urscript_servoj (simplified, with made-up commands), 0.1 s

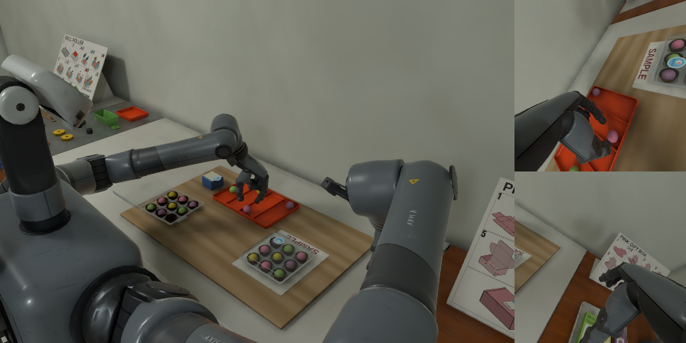R joints 55 118 -42 117 -82 61 -146, 481 -326 242, -1 0 -100, 99 -13 -1, 96, tips 17 -13 122, 29 106 123, 6 107 125, -18 107 121. L joints 46 51 -37 98 59 -80 16, 632 207 63, -17 13 -98, -88 43 21, 16, tips 17 -24 123, 26 -69 125, 6 -44 75, -13 -40 67. Torso joints 536. Camera -87 -590 750, 60 63 -49, 72 -69 -1
right: servoj([0.9560, 2.0526, -0.7360, 2.0422, -1.4228, 1.0704, -2.5527])
right: rq_move(0)
right: set_thumb([0.017, -0.013, 0.122])
right: set_index([0.029, 0.106, 0.123])
right: set_middle([0.006, 0.107, 0.125])
right: set_ring([-0.018, 0.107, 0.121])
left: servoj([0.7946, 0.8886, -0.6398, 1.7169, 1.0331, -1.4024, 0.2792])
left: rq_move(212)
left: set_thumb([0.017, -0.024, 0.123])
left: set_index([0.026, -0.069, 0.125])
left: set_middle([0.006, -0.044, 0.075])
left: set_ring([-0.013, -0.040, 0.067])
set_torso([0.536])

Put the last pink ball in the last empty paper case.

right: servoj([0.9561, 2.0513, -0.7352, 2.0419, -1.4238, 1.0716, -2.5520])
left: servoj([0.7611, 0.8864, -0.6495, 1.7188, 1.0116, -1.3705, 0.2760])
left: rq_move(221)
left: set_thumb([0.018, -0.026, 0.123])
left: set_index([0.026, -0.065, 0.124])
left: set_middle([0.006, -0.044, 0.073])
left: set_ring([-0.013, -0.040, 0.065])
